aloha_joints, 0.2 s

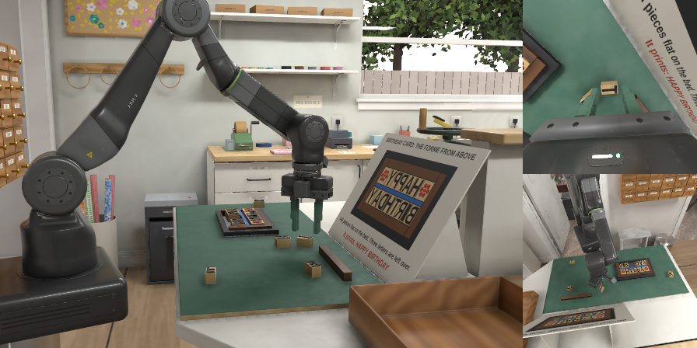R joints 7 44 80 0 55 -44, 583 -129 55, 0 0 -100, 61 -79 0, 42. Torso joints 482. Camera -27 -1054 355, 46 87 -16, 88 -47 0
[0.120, 0.774, 1.399, 0.001, 0.967, -0.772, 0.38, 0.482]

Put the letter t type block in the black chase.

[0.117, 0.793, 1.411, -0.007, 0.936, -0.758, 0.38, 0.483]
